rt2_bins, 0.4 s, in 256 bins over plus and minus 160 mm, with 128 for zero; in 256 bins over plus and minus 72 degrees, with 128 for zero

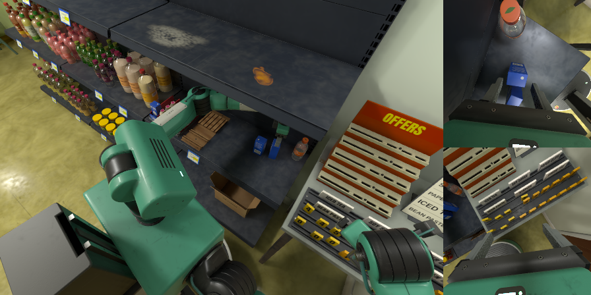R 357 -411 371, 41 -9 -91, -21 -98 0, 110. L 681 1 137, -1 0 -100, -89 -45 1, 63. Base. Camera 40 -248 916, 43 41 -81, 71 -70 2

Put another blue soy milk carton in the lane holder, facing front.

0 128 128 128 128 128 128 0 128 128 122 128 128 127 110 128 128 128
